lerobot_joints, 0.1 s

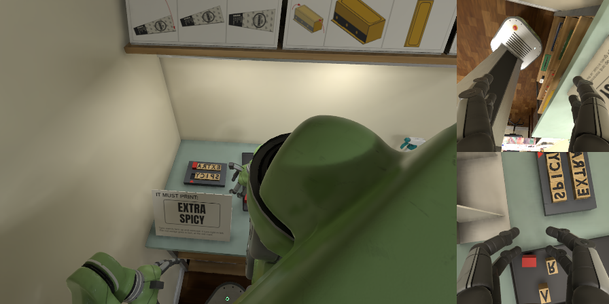R joints 58 -45 79 63 62 -116 44, 334 -417 909, 35 18 -92, 48 -88 1, 42, tips 18 -29 147, 18 29 147, -18 30 147, -18 -29 146. L joints -33 -49 71 90 132 155 -72, 249 1 968, -22 -21 -95, 69 -72 0, 126, tips 18 74 147, 18 -74 147, -18 -74 147, -18 74 147. Torso joints 791. Base. Head -50 49. Camera 81 -61 1635, 42 -51 -75, -77 -64 0
{"right_j1.pos": 58.0, "right_j2.pos": -45.3, "right_j3.pos": 79.3, "right_j4.pos": 63.1, "right_j5.pos": 61.8, "right_j6.pos": -115.8, "right_j7.pos": 44.1, "right_grip.pos": 34, "right_thumb_x.pos": 18.4, "right_thumb_y.pos": -29.1, "right_thumb_z.pos": 146.9, "right_index_x.pos": 18.4, "right_index_y.pos": 29.4, "right_index_z.pos": 146.5, "right_middle_x.pos": -18.4, "right_middle_y.pos": 30.1, "right_middle_z.pos": 146.8, "right_ring_x.pos": -18.4, "right_ring_y.pos": -28.8, "right_ring_z.pos": 146.3, "left_j1.pos": -32.8, "left_j2.pos": -48.9, "left_j3.pos": 71.1, "left_j4.pos": 90.4, "left_j5.pos": 132.5, "left_j6.pos": 155.3, "left_j7.pos": -72.0, "left_grip.pos": 100, "left_thumb_x.pos": 18.4, "left_thumb_y.pos": 74.0, "left_thumb_z.pos": 146.6, "left_index_x.pos": 18.4, "left_index_y.pos": -74.1, "left_index_z.pos": 146.5, "left_middle_x.pos": -18.4, "left_middle_y.pos": -74.1, "left_middle_z.pos": 146.5, "left_ring_x.pos": -18.4, "left_ring_y.pos": 74.1, "left_ring_z.pos": 146.5, "t1.pos": 790.5, "forward.pos": 0.0, "left.pos": 0.0, "turn_left.pos": 0.0, "pan.pos": -50.1, "tilt.pos": 48.7}

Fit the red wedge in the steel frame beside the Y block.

{"right_j1.pos": 59.9, "right_j2.pos": -47.6, "right_j3.pos": 79.6, "right_j4.pos": 65.0, "right_j5.pos": 57.7, "right_j6.pos": -117.5, "right_j7.pos": 43.6, "right_grip.pos": 34, "right_thumb_x.pos": 18.4, "right_thumb_y.pos": -29.3, "right_thumb_z.pos": 146.9, "right_index_x.pos": 18.4, "right_index_y.pos": 29.9, "right_index_z.pos": 146.4, "right_middle_x.pos": -18.4, "right_middle_y.pos": 30.1, "right_middle_z.pos": 146.8, "right_ring_x.pos": -18.4, "right_ring_y.pos": -29.1, "right_ring_z.pos": 146.0, "left_j1.pos": -32.8, "left_j2.pos": -48.9, "left_j3.pos": 71.1, "left_j4.pos": 90.4, "left_j5.pos": 132.5, "left_j6.pos": 155.3, "left_j7.pos": -71.9, "left_grip.pos": 100, "left_thumb_x.pos": 18.4, "left_thumb_y.pos": 74.0, "left_thumb_z.pos": 146.6, "left_index_x.pos": 18.4, "left_index_y.pos": -74.1, "left_index_z.pos": 146.5, "left_middle_x.pos": -18.4, "left_middle_y.pos": -74.1, "left_middle_z.pos": 146.5, "left_ring_x.pos": -18.4, "left_ring_y.pos": 74.1, "left_ring_z.pos": 146.5, "t1.pos": 790.5, "forward.pos": 0.1, "left.pos": 0.0, "turn_left.pos": 0.0, "pan.pos": -50.0, "tilt.pos": 48.7}
